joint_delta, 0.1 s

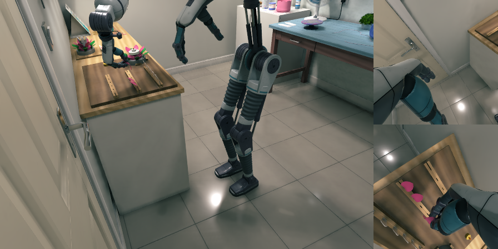R joints 94 40 -105 96 78 -94 41, 582 -241 950, -66 -45 -60, 68 -2 -73, 0, tips 21 49 153, 34 67 155, 9 66 154. L joints 93 89 -79 139 78 -80 51, 418 351 1147, -30 0 -96, -96 0 30, 119, tips 22 14 152, 30 -130 154, 6 -130 154. Torso joints 554. Base. Camera 780 1089 1398, -30 -77 -56, -91 41 -7

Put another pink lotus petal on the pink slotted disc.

R505500499500504498500500t500505498i499497499m499498499 L502500502501501499500500 T499 B500500500
